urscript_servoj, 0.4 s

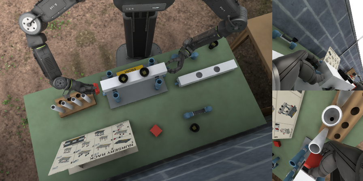R joints 52 67 -95 80 142 -49 61, 414 -285 150, -1 99 -14, 8 -13 -99, 47, tips 13 11 105, 18 70 105, 4 70 105, -11 71 102, -23 66 92. L joints 30 55 -115 97 75 69 57, 298 143 149, 26 -97 0, -97 -26 0, 24, tips 12 -21 104, 18 -58 105, 3 -58 105, -10 -58 103, -23 -60 92. Torso joints 861. Base. Camera 700 -63 1215, -25 1 -97, 5 100 0
servoj([0.9023, 1.1767, -1.6574, 1.4028, 2.4775, -0.8566, 1.0675]) # right
rq_move(107) # right
set_thumb([0.013, 0.011, 0.105]) # right
set_index([0.018, 0.070, 0.105]) # right
set_middle([0.004, 0.070, 0.105]) # right
set_ring([-0.011, 0.071, 0.102]) # right
set_little([-0.023, 0.066, 0.092]) # right
servoj([0.5225, 0.9633, -2.0035, 1.7015, 1.3139, 1.2006, 0.9963]) # left
rq_move(179) # left
set_thumb([0.012, -0.021, 0.104]) # left
set_index([0.018, -0.058, 0.105]) # left
set_middle([0.003, -0.058, 0.105]) # left
set_ring([-0.010, -0.058, 0.103]) # left
set_little([-0.023, -0.060, 0.092]) # left
set_torso([0.861])
set_base([0.000, 0.000, 0.0000])

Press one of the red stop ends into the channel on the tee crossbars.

servoj([0.9107, 1.1705, -1.6698, 1.4306, 2.4569, -0.8469, 1.1193]) # right
rq_move(158) # right
set_thumb([0.019, 0.060, 0.083]) # right
set_index([0.017, 0.041, 0.098]) # right
set_middle([0.004, 0.054, 0.101]) # right
set_ring([-0.011, 0.064, 0.102]) # right
servoj([0.5219, 0.9674, -2.0044, 1.7050, 1.3113, 1.2021, 0.9965]) # left
set_middle([0.003, -0.057, 0.106]) # left
set_ring([-0.010, -0.059, 0.103]) # left
set_little([-0.023, -0.061, 0.092]) # left
set_base([0.000, 0.000, 0.0003])
